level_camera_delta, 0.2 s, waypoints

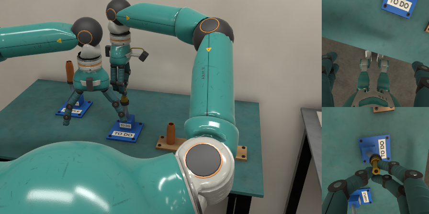R -111 506 981, -1 100 -1, -27 -1 -96, 0, tips 0 -10 145, 12 12 146, -12 -1 143. L -169 510 819, 0 100 0, 100 0 5, 126, tips 0 75 145, 12 -74 147, -12 -74 147. Base. Camera 1502, 1 50 87, 100 -1 0

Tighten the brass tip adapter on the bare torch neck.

R502499501500558500500t500514493i500487495m500499499 L500500499 B500500500
